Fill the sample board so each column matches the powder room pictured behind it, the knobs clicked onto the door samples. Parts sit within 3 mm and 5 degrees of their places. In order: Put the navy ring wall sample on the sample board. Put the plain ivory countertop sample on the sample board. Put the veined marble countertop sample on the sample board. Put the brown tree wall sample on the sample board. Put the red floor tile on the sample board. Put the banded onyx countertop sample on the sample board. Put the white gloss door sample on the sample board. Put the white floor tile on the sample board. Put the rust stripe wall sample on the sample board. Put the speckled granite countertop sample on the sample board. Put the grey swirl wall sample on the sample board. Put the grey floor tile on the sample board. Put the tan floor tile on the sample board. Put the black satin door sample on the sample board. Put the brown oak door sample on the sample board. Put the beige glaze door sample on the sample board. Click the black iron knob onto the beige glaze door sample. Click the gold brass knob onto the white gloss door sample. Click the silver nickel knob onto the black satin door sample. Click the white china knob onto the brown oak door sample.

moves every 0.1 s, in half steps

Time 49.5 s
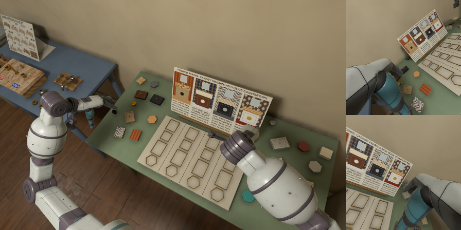C557 R546715343500600500566500575119t521486652i530630654m506630655e597689233 L387715389500600500433501426119t521514652i530370654m506370654e315737310

hold
R500496500e502504502 L500496500
R500486500e498516510 L498488500e507500507
R500476500e496520513 L498476500e511494510
R498464500e494510513 L500464500e511482510
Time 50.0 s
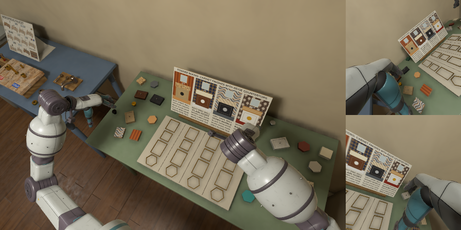C557 R546711343500600501566500575119t521486652i530630654m506630655e597692234 L387711389501600500433501426119t521514652i530370654m506370654e316737311

R498456500e490498512 L500456498500500500500e511472510
R498448500500500498500e490490512 L500448498e510466512
R500444500e488484512 L500444500e510460514
R500446500e488478510 L500446500500500500500e508460512
R500452500e491476507 L500452500e505462507
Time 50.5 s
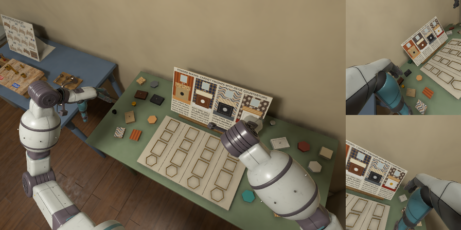C557 R546697343500600501566499575119t521486652i530630654m506630655e594688237 L387697389501600501433501426119t521514652i530370654m506370654e319727314

R500456500e491476505 L500456500e503464505
R500460500e491476503 L498458500e504466503
R498452500e489470502 L498454500e503462505
R498454500e489470502 L500456500502500500500e504464503
R498456500e490472500 L500456500e504462503
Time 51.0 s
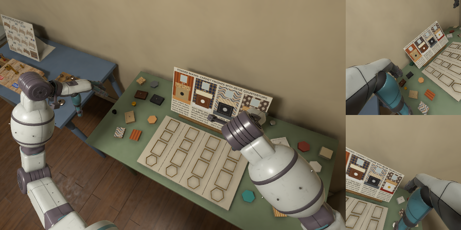C557 R546685342500600501566499575119t521486652i530630654m506630655e591681238 L387685389501600501433502426119t521514652i530370654m506370654e320717316

R500456500e490470498 L500458500e502462500
R500456500e490468498 L500456500e502460500
R500456498e488470498 L498454498e504460503
R500456498502500498500e486470498 L498454498e504460503
R500458500e487470496 L500458500e502462500
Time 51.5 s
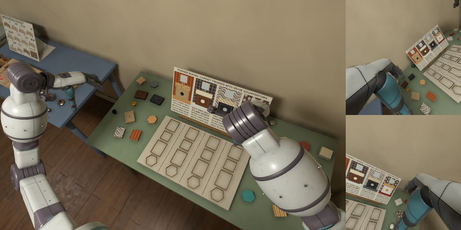C557 R546672342501600502566498575119t521486652i530630654m506630655e588673238 L386673389501600501433502426119t521514652i530370654m506370654e321706316

R498462500500500500500e484474497 L500462500e502462498
R500464502e480476499 L500462500e502462498
R500470502e478480496 L500466502e503464496
R502482502e479486492 L500480502498500500500e503472494
R502498502498500502500e482506497 L502494502e505488497
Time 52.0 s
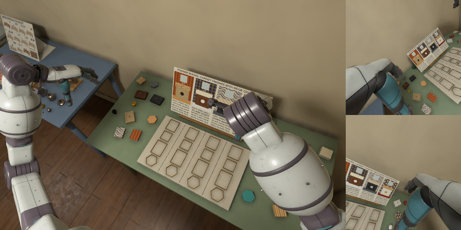C557 R546665343500600501566499575119t521486652i530630654m506630655e583667237 L386665389501600500433501426119t521514652i530370654m506370654e322696316

R502508502e487520504 L502502502500500502500e506500501
L502504502
hold
R500492498
hold
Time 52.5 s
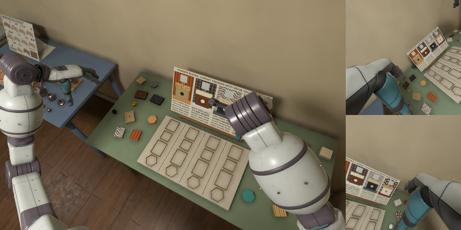C557 R547666343500600500566500575119t521486652i530630654m506630655e581669237 L387666390500600500433500426119t521514652i530370654m506370654e322696316

B502501502
B509506508
B521514518
B532522528
B541529536
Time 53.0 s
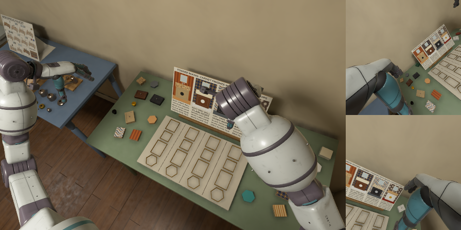C557 R539666360499600501562499579119t521486652i530630654m506630655e580670253 L377665396500600501437501422119t521514652i530370654m506370654e318697319

B546533541
B548534542
B545532540
B539527535
B530521527
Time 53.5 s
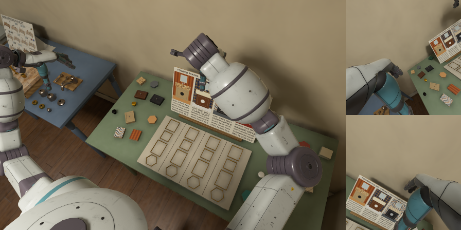C557 R516667403500600500550500587119t521486652i530630654m506630655e572669303 L350666416500600500449500414119t521514652i530370654m506370654e303697330

B519513517
hold
hold
hold
hold
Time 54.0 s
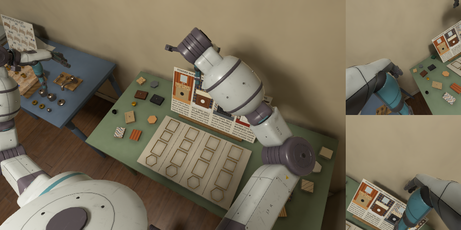C557 R513665406500600501548500588119t521486652i530630654m506630655e570669312 L347665416500600501451501413119t521514652i530370654m506370654e300696331

hold
hold
hold
hold
hold
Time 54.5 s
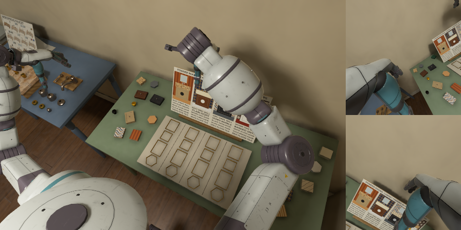C557 R513666408500600500548500588119t521486652i530630654m506630655e570669312 L346666418500600501451500413119t521514652i530370654m506370654e300696331

hold
hold
Li501500500
Li502500500m501500500
Li503500500m502500500
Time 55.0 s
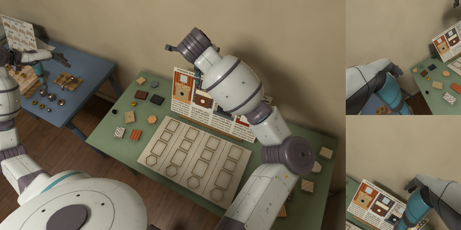C557 R513666408500600500548500588119t521486652i530630654m506630655e570669312 L347666418500600501451500413119t521514652i531371654m506370654e300696331

Lm503500500
hold
hold
Li501500500
hold
hold
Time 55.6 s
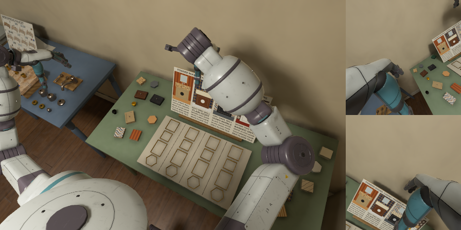C557 R513666408500600500548500588119t521486652i530629654m506630655e570669312 L347666417500600501451501413119t521514652i534371654m509370654e300696331

Ri501500500
Ri502500500m501500500
Ri503500500m502500500
Rm503500500
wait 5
R498508498
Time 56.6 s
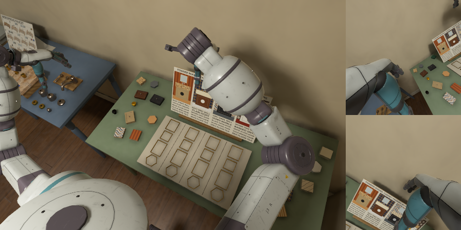C557 R513666407500600500548500588119t521486652i533629654m509630655e570669312 L347666417500600501451501413119t521514652i534371654m509370654e300696331

R495528491503498496500e512506488
R489556480505496495500i501500500e527512474
R483580467505494493500e535518463
R478604452505492493500e542524452
R472624435503490494500e548524443
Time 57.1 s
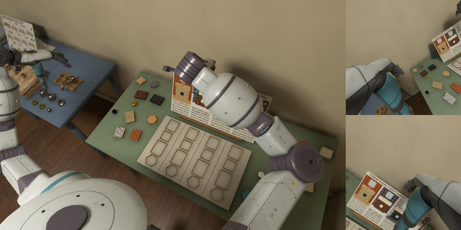C557 R509683401505600505544493589119t521486652i534629654m509630655e577673305 L347666417500600501451501413119t521514652i534371654m509370654e300696331

R469640418500486498500e549528437
R466640403497486504500e548528433
R465632395495486507500e543524434
R467614395492486509500e536520441
R473590408490490509500e528516452
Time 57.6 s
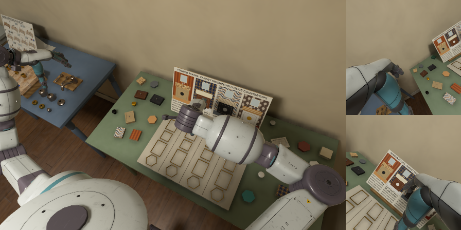C557 R501718375503600504533495594119t521486652i534629654m509630655e589680288 L347666417500600501451501413119t521514652i534371654m509370654e300697331

R481560434493492507500e518510466
R490530466495496505500e509504481
R496512489
hold
R500500500498500500500
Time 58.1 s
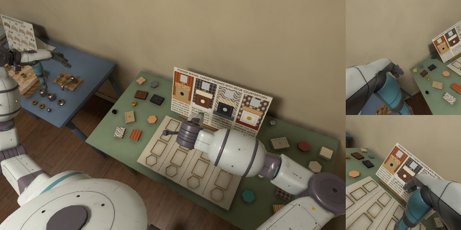C557 R498726366500600501530500596119t521486652i534629654m509630655e592681284 L347666417500600501451501413119t521514652i534371654m509370654e300696331

hold
R505500497t500502501i500494501m500497500
R516506490t500506501i500491501m500494500
R531514483500502500500t500509501i500489500m500491500
R549522472500504500500t500511501i500490500m500490500
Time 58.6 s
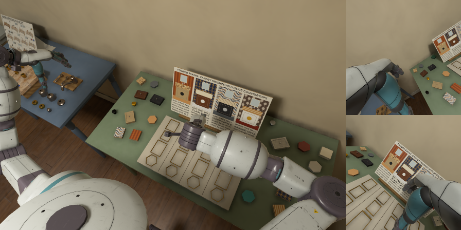C557 R501728364500600500530500595111t521491653i534620655m509624654e594682280 L346666417500600501451501413119t521514652i534371654m509370654e300696331

R565528462500504500500t500511501i500490500m500489500e535504423
R574534456500504500500i500490500m500489500e540502405
R581536453500504500500i500490500m500489500e538502397
R583538451500506500500t500501498i500495500m500489500e536502393
R583538451500506500500t500505499i500496500m500495500e530498392
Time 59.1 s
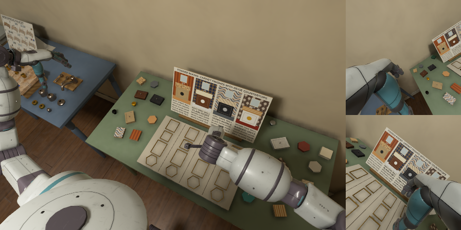C557 R521737353500600500534500594083t522503654i534605655m509607654e604683255 L347666417500600501451501413119t521514652i534371654m509370654e300697331

R583538451500504500500t500508499m500496500e524496391
R583536451500504500500t500502500i500499500m500499500e520492392
R584540449500506500500t500509500i499494500m500493499e514490393
R583536451500506500500t500502500i500499500m500499500
R583536451500506500500t500503500m500499500
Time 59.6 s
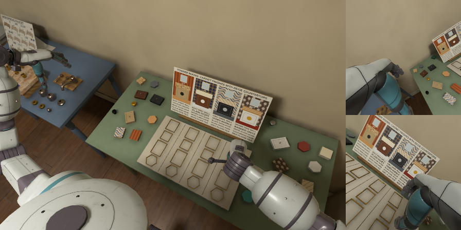C557 R544747340500600500538499592067t522513653i533600655m509600654e609681227 L347665417500600501451501413119t521514652i534371654m509370654e300696331

R581540451t500501500i500503500m500503501
R583538451500506500500
R585536451500506500500i500501500m500501500
R583538451500506500500e493474420
R583538451e492472428
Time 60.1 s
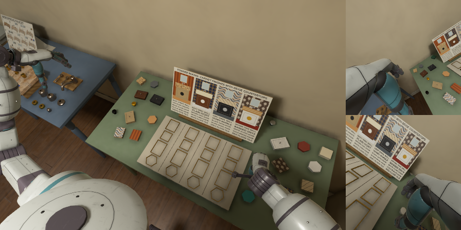C557 R566757327500600500543500591069t522513653i533603655m509602655e608676203 L347666417500600501451501413119t521514652i534371654m509370654e300697331

R583536451500504500500e489474431
R583536451500506500500
R583536451500506500500
R579540450500506500500
R572534457
